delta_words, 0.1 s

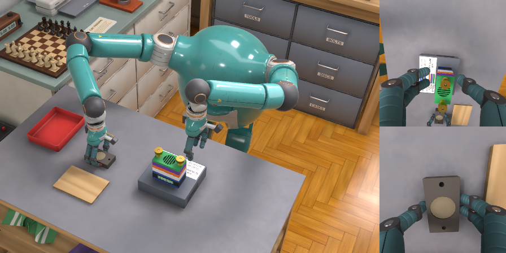R -278 1349 1275, 0 100 0, -45 0 -89, 52, tips 0 -35 145, 12 35 147, -12 34 147. L 54 1149 1124, 1 100 -1, -41 0 -91, 46, tips 0 32 146, 12 -30 147, -12 -31 147. Base. Camera 1366, 2 68 73, 100 -3 0

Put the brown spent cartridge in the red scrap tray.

R right 0 tipaway 0 close 18t500522494i500483496m500484496 L right 53 up 10 near 10 ccw 4 open 34t500517500i500482500m500482500
